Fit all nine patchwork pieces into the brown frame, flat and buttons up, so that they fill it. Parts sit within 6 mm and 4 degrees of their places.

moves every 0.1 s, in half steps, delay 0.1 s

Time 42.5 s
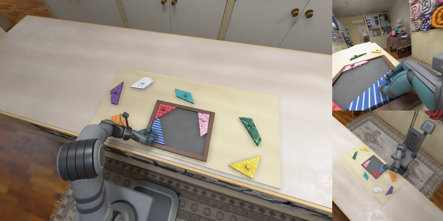C562 R475673311570555545556497417007t514525604i514550606m505538553e444590266

R500508500
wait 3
R502502500t500505499i500494498
R502500500t499500500i500499500
Rt500499500i500501500
Rt500499500i500502500
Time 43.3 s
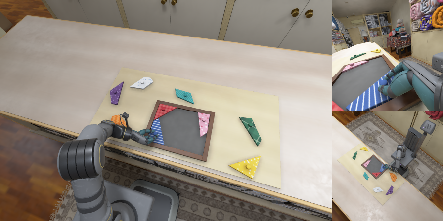C562 R474673311570555545556497417008t513524604i513551606m505538553e444590267

Rt500498500i500502500
R502498500t501498500i500503500
R500482500t500492500i500510500m500499503
R500466500t500488500i500513499m500498504
R505458505500494500500t499491500m500498506
R514462514500488500500t499496500m500500505
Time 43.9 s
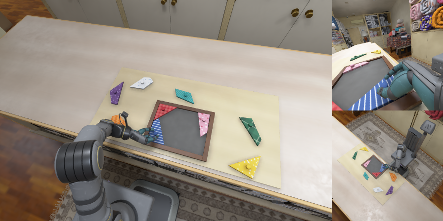C562 R474669311570555545556497417023t514514604i513563605m505536556e444587263

R531478529500478500500m500501505
R546494545500472500500i499501500
R558504557500464500500
R563506563500460502500m500500501
R567506564500458502500e529496489
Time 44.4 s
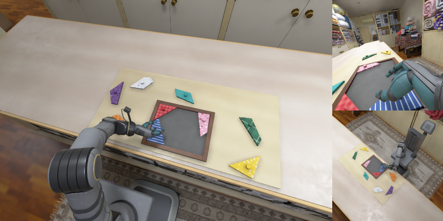C562 R483665321559555558571497430027t513512604i512567605m505537562e447585260

R569506564502458502500
R568506566502458502500
R568506566502458502500
R568506568500458502500
R568508568500456502500
